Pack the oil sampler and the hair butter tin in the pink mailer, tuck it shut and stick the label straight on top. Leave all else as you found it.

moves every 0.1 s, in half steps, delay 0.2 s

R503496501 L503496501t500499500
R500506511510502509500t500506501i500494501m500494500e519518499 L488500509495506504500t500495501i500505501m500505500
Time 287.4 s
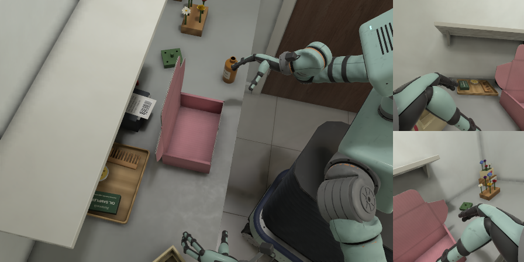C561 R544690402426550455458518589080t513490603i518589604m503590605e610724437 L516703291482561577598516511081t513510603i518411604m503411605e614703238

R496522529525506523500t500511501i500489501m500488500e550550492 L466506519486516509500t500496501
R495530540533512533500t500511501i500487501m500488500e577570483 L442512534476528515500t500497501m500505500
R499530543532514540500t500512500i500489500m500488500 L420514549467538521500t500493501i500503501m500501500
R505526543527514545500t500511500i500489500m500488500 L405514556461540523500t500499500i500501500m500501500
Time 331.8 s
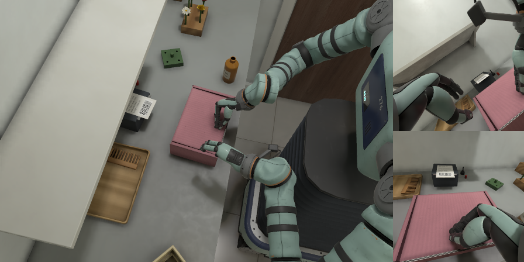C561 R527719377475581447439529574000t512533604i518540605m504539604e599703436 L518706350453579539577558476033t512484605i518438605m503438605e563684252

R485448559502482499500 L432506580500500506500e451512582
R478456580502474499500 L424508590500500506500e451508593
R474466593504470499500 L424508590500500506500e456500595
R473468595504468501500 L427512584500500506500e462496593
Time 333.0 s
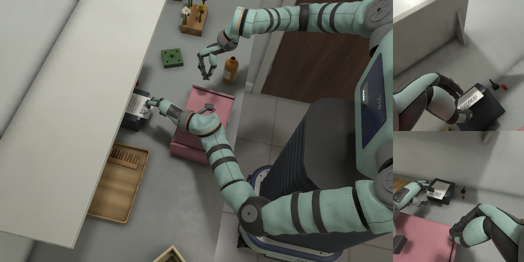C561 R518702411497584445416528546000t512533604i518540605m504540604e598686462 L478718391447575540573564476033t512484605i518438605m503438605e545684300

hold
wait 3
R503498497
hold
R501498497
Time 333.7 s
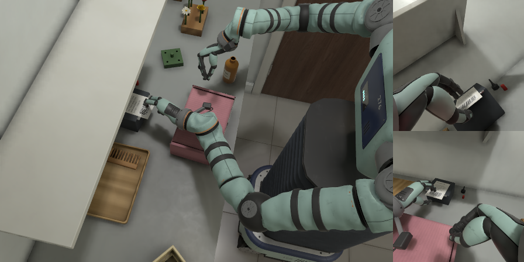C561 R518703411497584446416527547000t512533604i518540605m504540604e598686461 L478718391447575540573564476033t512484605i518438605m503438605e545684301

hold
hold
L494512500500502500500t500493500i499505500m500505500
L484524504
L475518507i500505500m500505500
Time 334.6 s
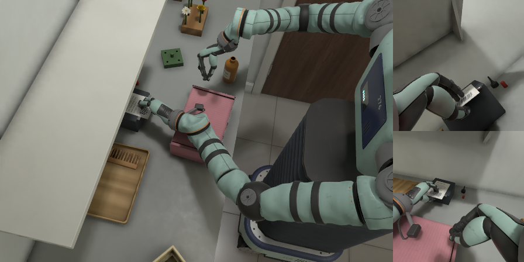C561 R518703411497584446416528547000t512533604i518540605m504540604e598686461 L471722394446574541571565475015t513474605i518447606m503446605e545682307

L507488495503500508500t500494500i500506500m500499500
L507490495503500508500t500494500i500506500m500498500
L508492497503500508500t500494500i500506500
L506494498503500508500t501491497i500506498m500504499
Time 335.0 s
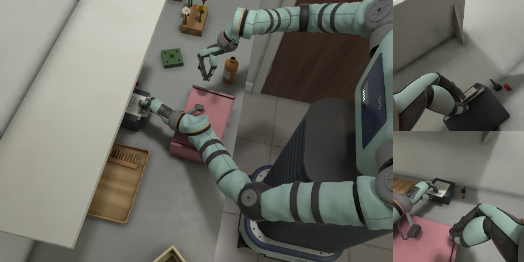C561 R518703411497584446416527547000t512533604i518540605m504540604e598686461 L472720393443571542568569476005t513468605i518453606m503447605e546684306

L506496498502500506500t503477488i499516491m500510496
Lt505466477i498525484m501514493
L505492496501500502500t506466476i499529482m501512494
L511478494502500506500t506468477
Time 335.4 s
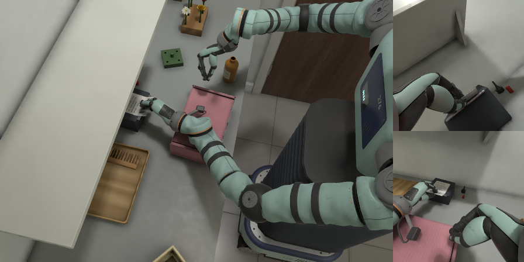C561 R517703411497584445416528547000t512533604i518540605m504540604e598686461 L472720393440568543566572477000t512461603i515454605m504452604e547685306

L518462491503500509500
L514452493505500513500t505470478m499512494
Ri500502500 L509450497506500517500t505471479i498528482e495496487
L507452495506500517500
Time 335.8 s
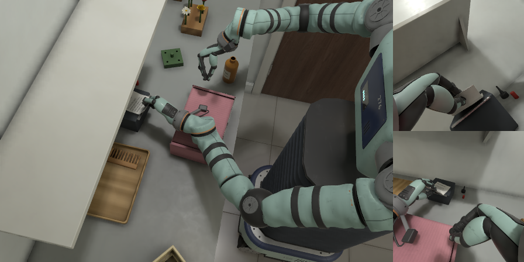C561 R518703411497584446416527547000t512533604i518540605m504540604e598686461 L475712392435562545560578480000t513459602i517454605m504452604e547686302

L508460497505500513500
L506474498503500508500
hold
hold
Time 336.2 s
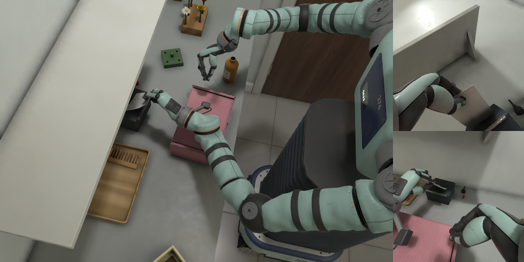C561 R518703411497584445416528547000t512533604i518540605m504540604e598686461 L475705392430555546553583482000t512460602i518455605m502452604e546685300

hold
L514478497
L531458493501500502500
L553446489504496505500t506471480m502513492
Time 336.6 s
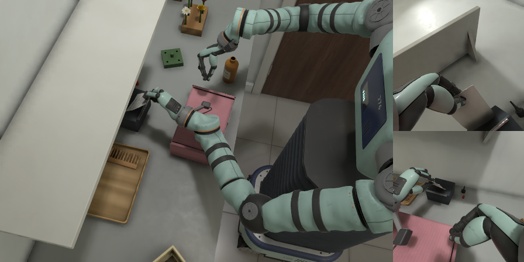C561 R518703411497584446416528547000t512533604i518540605m504540604e598686461 L476703392430555546553583482000t512460602i518455605m502452604e546685299

L574444488507494508500e519520476
L593462485510492509500e533534479
L606488482512490510500e552552485
L610504481512490510500e562558490
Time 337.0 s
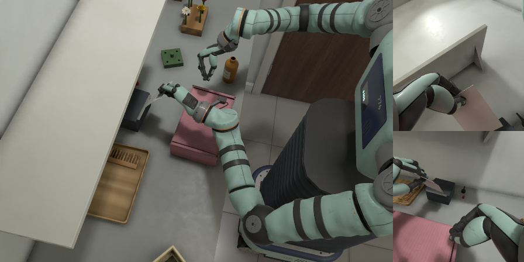C561 R518703411497584446416527547000t512533604i518540605m504540604e598686461 L492693389426550546550586488000t513460602i518455605m507452604e551690293

R501496496 L606514482512492509500e566552493
R493502481 L594530483508492505500e564546496
R483508466500502500500 L577542484506492504500t505472481m497514492e559538499
R474512452 L547546489506494504500e543526501
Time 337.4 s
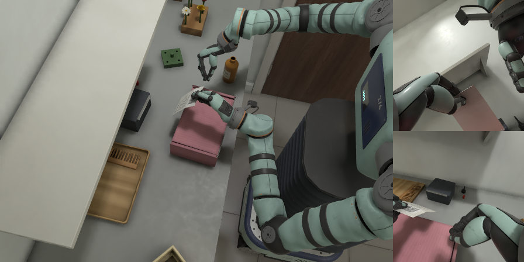C561 R517703409497584445416528547000t512533604i518540605m504540604e597686460 L514697385421542544546589497000t513460602i518455605m507452604e565702290

R471514445501502502500 L524546495e525514504
R470516443501504502500 L518544496
R473516444500504500500t500503498 L517538494
R481518449 L519534493m502512493
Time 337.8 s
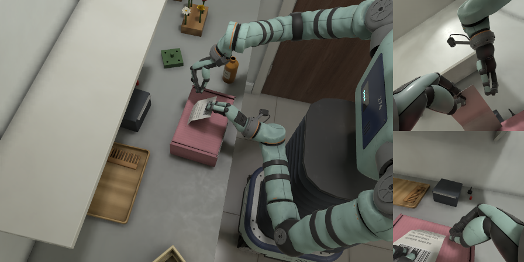C561 R510707398496584446417527548000t512533604i518540605m504540604e590689451 L522707383419540543544590501000t512461602i518455605m503453604e572706290

R490522455 L517528494
R497522463501502502500 L511516496m500513492
R501518474 Lm497513492
R502510487
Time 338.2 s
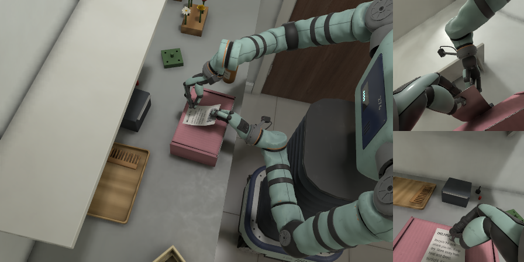C561 R507713387495584446418527550000t512533603i518540605m504540604e586691443 L525714382419539543544590501000t513461602i518455605m507453603e576708290

Rt500504499
hold
hold
hold
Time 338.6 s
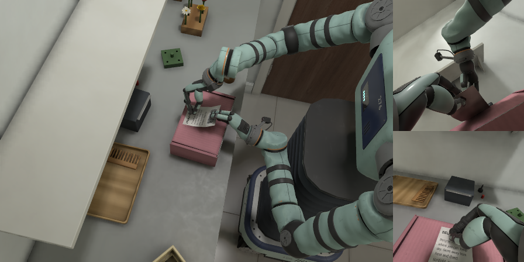C561 R507714387495584446418527550000t512533604i518540605m504540604e586692442 L525714382419540543544590501000t512461602i518455605m502453604e576708290

R502496499
hold
hold
R504506501 L501496502
R506518500 L498496505
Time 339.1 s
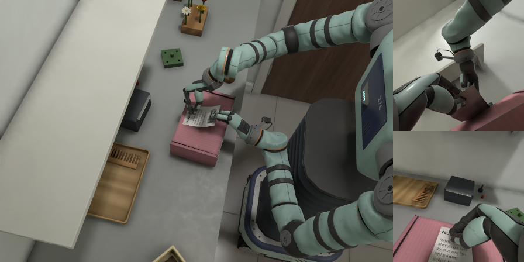C561 R507714387495584446418527550000t512533604i518540605m504540604e586692442 L525714382419540543544590501000t512461602i518455605m502453604e576708290

R506530500500498500500
R504536501
R502522499
Lt506472482
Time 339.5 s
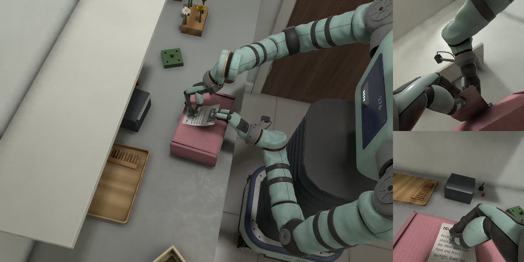C561 R508720387495584446417527549000t512533604i518540605m504538602e588693442 L524714383419540543544590501000t512461602i518455605m502453604e575708290

R504510499t500504499i500501500
hold
Lt504478488i498521488m502510494
L500500500t501492497i499508497m501504498
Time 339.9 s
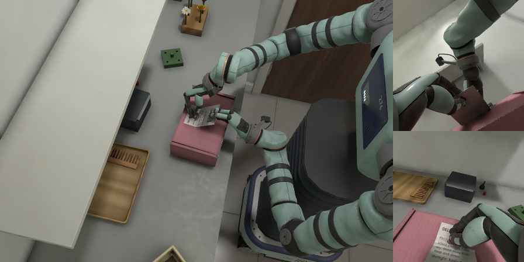C561 R507720387495584446417527549000t512532604i518540605m504536601e588693442 L524714383419540543544590501000t512461602i518455605m502453604e575708291

L498500501t500501500i500499500m499500500
L496500501t500501500i500499500m498499500
Rm499504503 Lt500502500i500499500m499498500
L500498500t500503500i500498500m500498500
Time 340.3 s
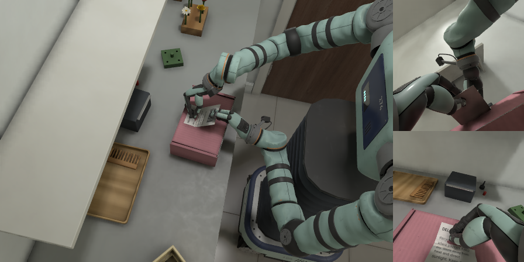C561 R507720387495584446417527549000t512532604i518539604m504536601e588693442 L524714383419539543544590501000t512462602i517454605m502452604e575708291

L504494499t500504500i500496500m500496500
L506494498t500504500m500497500
L508494497m500500499
L508494497t500502500m500503500
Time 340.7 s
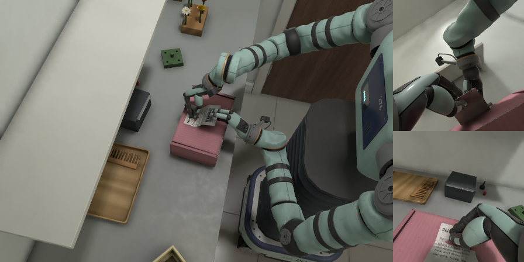C561 R507720387495584446417527549000t512532604i518539604m504536601e588693442 L524714383419540543544590501003t512465603i518451605m502448604e575708290

L506494500m500503500
L508492499
L510492498t501498499
L508492497t502496499
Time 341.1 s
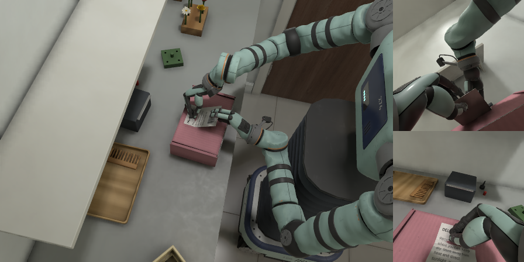C561 R507720387495584446417527549000t512532604i518539604m504535601e588694442 L525713383419540543544590501008t511470603i518449605m502450604e576708290

L508492497t502495498
L509492497t502494498
L512492498t501493498
Rm499507505 L512492498t501493498
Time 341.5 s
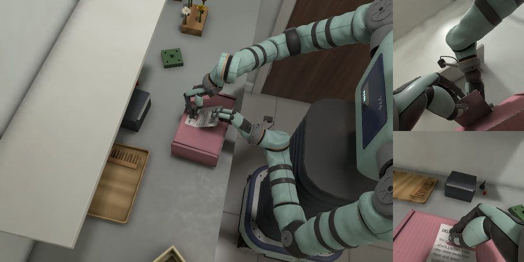C561 R508721387496584446417527549000t513531604i518539605m504534600e589694442 L526712382419540543544590501008t512471603i518449605m502451604e576708289

L514490497t502492497e496498495
L519488495t502492497
L521486492
Rt501520491i499492495m500503502 L515488494t502492497
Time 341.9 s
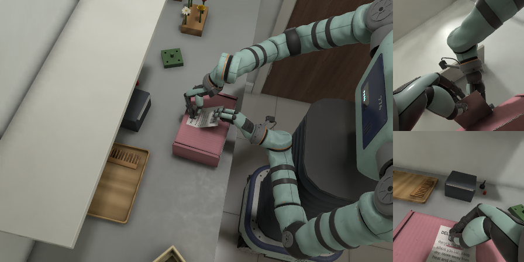C561 R508721387496584446417527549000t513531604i518539604m504533600e589694442 L529711382419540543544590501007t512469603i518449605m502451604e577708289

Rt504534481i498482489m500499500
Rt506541473i497478485m500496498 Lt502491497
Lt502491496
R502506499t506536475i497476484 Lt502492496
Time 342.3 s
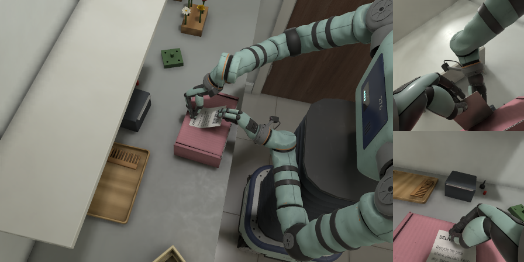C561 R508720387496584446417527549000t513536603i518539604m504533600e589694442 L530710381419540543544590501005t512467603i518449605m502451604e577708288

R508496499 L502496499
R516486496t506536475 L500498500
R525484493m500495497
R529494492i497475484 L500498500t501499500
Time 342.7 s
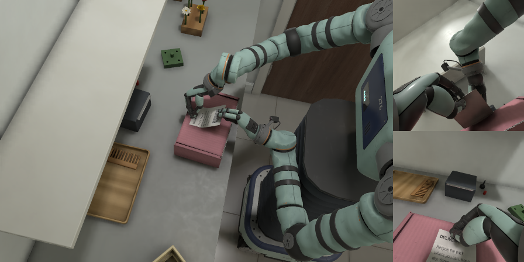C561 R509719386496584446417527549000t513538603i518539604m504534600e589694442 L530710381419540543544590501000t513461599i518449605m502451604e577708288

R521510492 L502498499t500501501
R509522497 Lt500502501
R502518499 L504496499t500503501
L506494498t500502501
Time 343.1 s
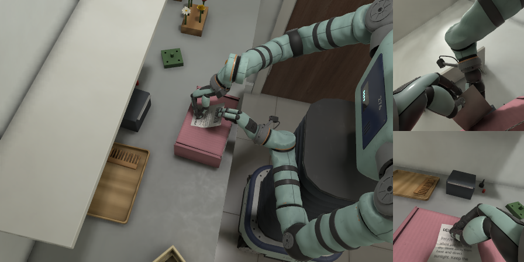C561 R513721385495584446417527549000t513538603i518539605m504534600e592696443 L530710381419540543544590501000t514461600i518449605m502450604e577708288

Lt500501501
L502496499
L504494499t499500500
L504494499
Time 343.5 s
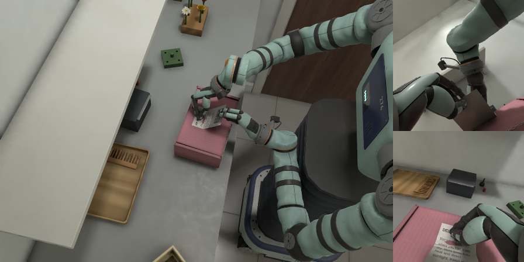C561 R513721385495584446417527549000t513538603i518539605m504534600e592696443 L531710381419540543544590501003t513465602i518449605m502451604e577708288

L504494499
R502512499 L506494498
L506494498t500497499
L506494498t500495499
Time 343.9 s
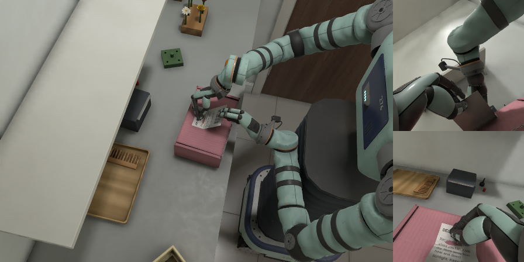C561 R513721385495584446417527549000t513538603i518539605m504534600e592696443 L532709381419540543544590501006t512468603i518449605m502451604e578709288

L506494498t500495498
L506492498t501494498
L506492498t501493497
L508492497
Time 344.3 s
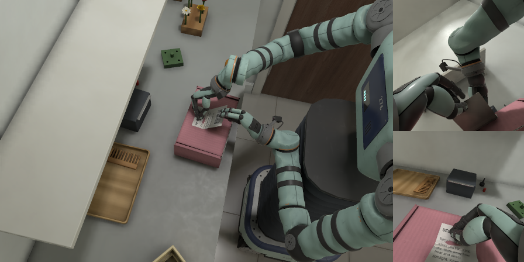C561 R513721385495584446417527549000t513538603i518539605m504534600e592696443 L532709380419540543544590501007t512469603i518449605m502451604e578709287

L508492497t501492497
L508492497t502491496
L508492497t502490496
L509492497t502491496
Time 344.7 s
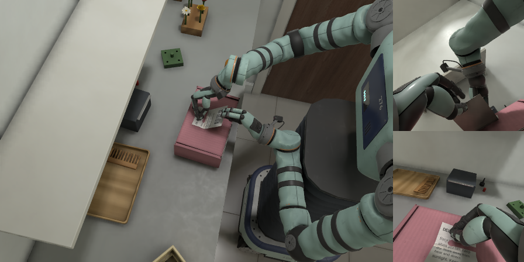C561 R513721385495584446417527549000t513538603i518539605m504534600e592696443 L533708380419540543544590501007t511469603i518449605m502451604e578709287

L508494497t500503501m501499500
L504496499t500510504i500499500m501498501
Lt500511504
hold
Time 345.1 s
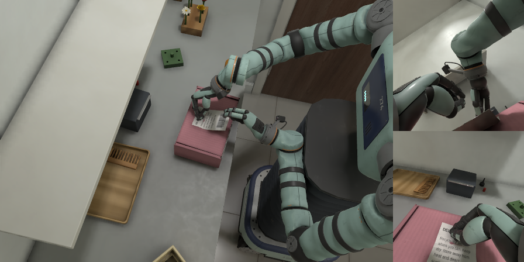C561 R513721385495584446417527549000t513538603i518539605m504534600e592696443 L534707380419540543544590501004t513466602i518449605m503450604e579709286

Lt500504501m500499500
hold
hold
hold
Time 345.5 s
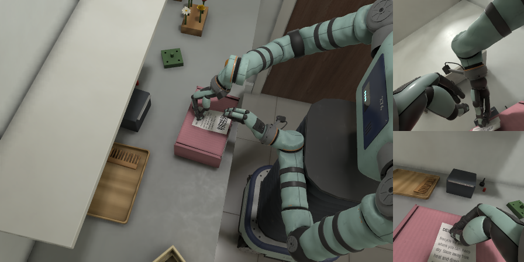C561 R513721385495584446417527549000t513538603i518539605m504534600e592696443 L534707380419540543544590501012t513473604i518448605m503448605e579709286

L499498503
hold
hold
hold
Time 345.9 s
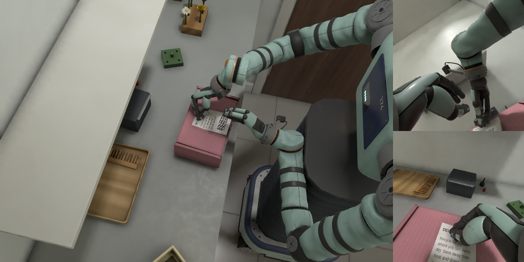C561 R513721385495584446417527549000t513538603i518539605m504534600e592696443 L534707380419540543544590501012t513473604i518448605m503448605e579709287

R506494500500502500500 L514502476497506492500
R514478497 L528508449494510485500
R534472488 L534520443493514481500e507482425
R557478481 L531532446492516479500e499476428
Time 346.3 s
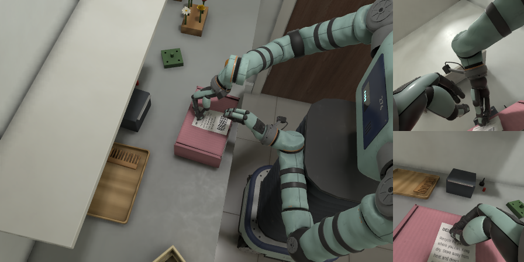C561 R514719385495584445418528550000t513538603i518539605m504534600e592696443 L537709375423545545550587497012t513473604i518448605m503448605e580708279

R567488480 L523542458492516479500e496476437
R567496480 L514550469492516477500e493478451
R553504483 L507550474492514477500e489476459
R538510488 L507542478495512481500
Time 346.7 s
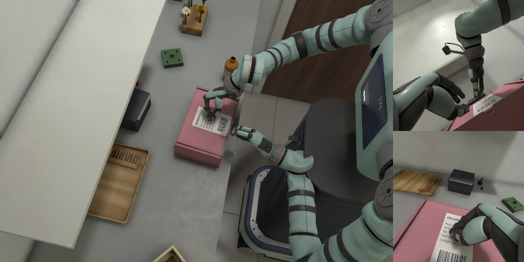C561 R528716381494584446418527550000t513538603i518539605m504534600e599700443 L543718365438560551562577485012t513473604i518448605m503448605e580703265

R523522492t505532478i497477485m500495498 L506524487498508488500
R509530497t504526484i498482490m500498500 L504506494
R497520503t502519489i499488493m499500501
R486506507t501512494i500493497m499503503
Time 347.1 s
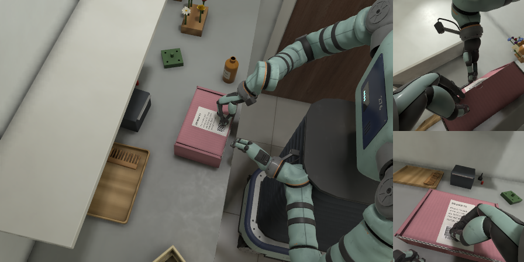C561 R533720379495584446418527550000t513538603i518539604m504534600e604702443 L544725362447566553568570479012t513473604i518448605m503448605e579700261

R470504511t503524485i499484491m500499501e479488506
R454504515t506535475i498476484m500496498e470484505
R447504517e468484501
R443504519t506534476e470484498
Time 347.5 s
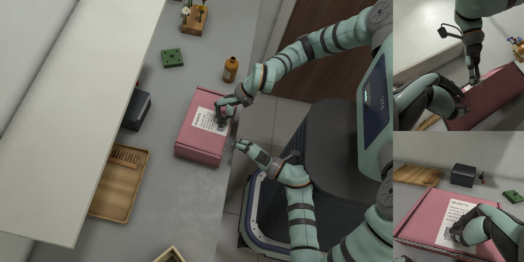C561 R529721380495584445418527549000t513538602i518540605m504533600e600700443 L544725362447566553568571479012t513473604i518448605m503448605e579700261

R444504521i497477485m500495498e470482498
R447500519t506534476
R461484514i497476484
R476470509i497477485
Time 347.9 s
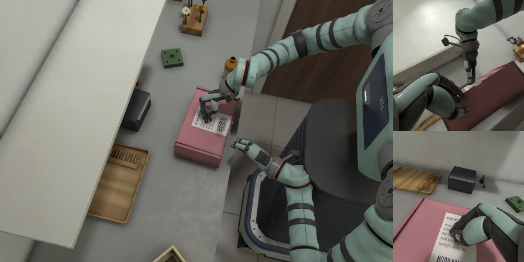C561 R517721384496584445418528549000t513539602i518539604m504534600e593696443 L544725362447566553568571479012t513473604i518448605m503448605e579700261

R491474503t507530478i497477485
R500486500
hold
hold
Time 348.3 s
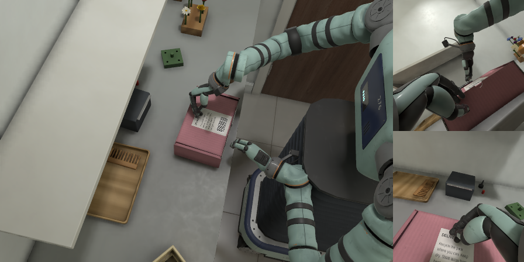C561 R512717386495584446418528550000t511543601i518538604m504532599e590694443 L544725362447567553568570479012t513473604i518448605m503448605e579700261

R506478504t507529479i497478485 L505508524494496502500
R510456511t504517489i499489493m499506503 L508518546491492503500
R522444524t501490501i502510502m498519506 L511524558491492503500e513534570
R535440532t500470503i503522503m498529507 L508526561492492503500e508530574
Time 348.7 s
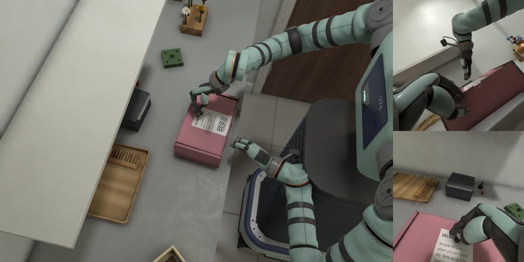C561 R513712387495584446418527550000t511543601i517538604m504532599e589693445 L544727367445568549567571479012t513473604i518448605m503448605e580704267

R546446543t500468503i503525503m497531508 L496518548
R553454551t498473502i501519501m497524506 L486508531497498499500
R555458552t499489500i499510500m500511501 L477502519
R557460551t500496500i499503499 L474498512m501499501
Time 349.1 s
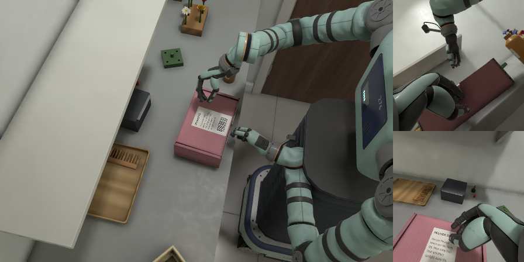C561 R522701396494584445418527550033t511516603i520563607m501561606e594689454 L543732377442569544567571479012t513473604i518448605m503449605e581709279

R557460551i499501499 L475496507
R555460550i499500499 L480494503
R545468541t501501501m501500500 L502486487
R531476527i499500499m501500499 L519474465e501492463
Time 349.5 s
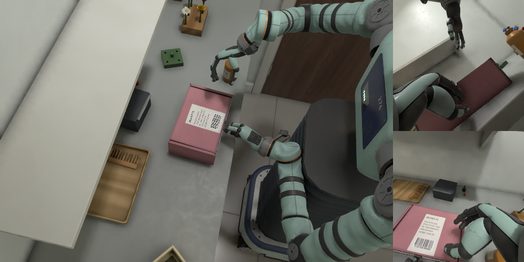C561 R534692407494584446418527550041t511512603i519566606m502566606e604684466 L538732380442569544568570479012t513473604i518448605m504448605e578708281

R517486513 L518460440503504497500e496480436
L508446423505506492500e492466414
L494436413506508487500e486450403
L487434411507508485500e478434399
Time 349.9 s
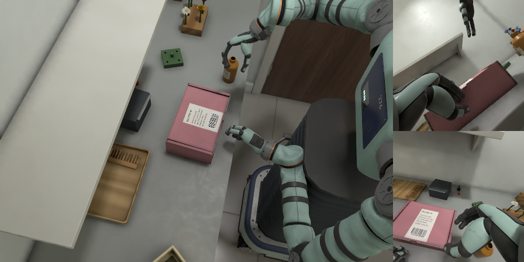C561 R538689412495584445418527550040t512513604i518566605m503566605e608681470 L541723368446570546570568478013t513473604i518448605m504448605e578703268

L484440421506508487500e480428409
L485452437505506492500e485432429
L493472464502504495500e492458460
L498488490e498486488
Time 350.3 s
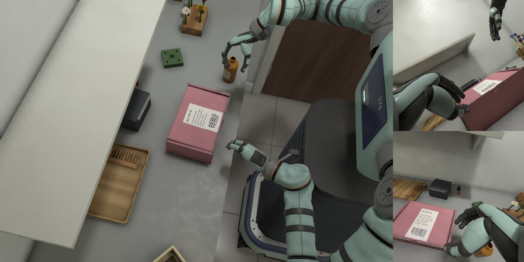C561 R538689411495584446418527550040t512513604i518566605m503566605e608681470 L538711351456573552575562476013t513473604i518448605m504448605e573688248

L500496500
hold
hold
R502496499
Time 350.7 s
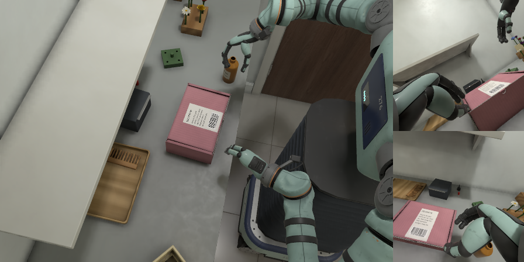C561 R538689411495584446418527550040t512513604i518566605m503566605e608681470 L537710350457573553575561476013t513473604i518448605m504448605e573687247

hold
L504498499
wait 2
L502496499
hold
